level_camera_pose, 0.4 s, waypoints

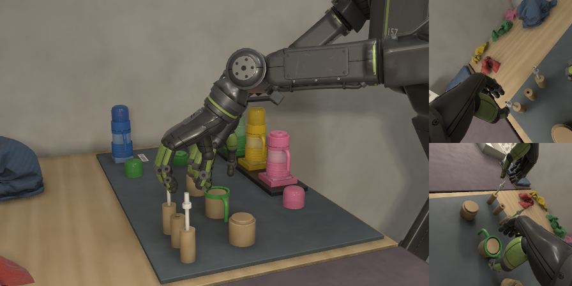R 7 372 1020, -1 100 1, -62 0 -78, 69, tips 15 5 124, 21 89 125, 4 89 125, -12 89 121, -27 90 109. L -50 310 821, -1 100 1, 100 1 2, 29, tips 15 -24 125, 21 -69 126, 4 -69 126, -13 -69 122, -28 -71 109. Base. Camera 470, 0 28 96, 100 1 0
R502593505499600501438500422069t500500500i500500500m500500500r500500500l500500500 L487578455499600501600501502029t500500500i500500500m500500500r500500500l500500500 B500500500

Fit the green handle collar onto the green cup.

R501596504499600501438500422069t500499500i500501500m500501500 L487577456499600500600501501030i501501500r500501500 B499500500
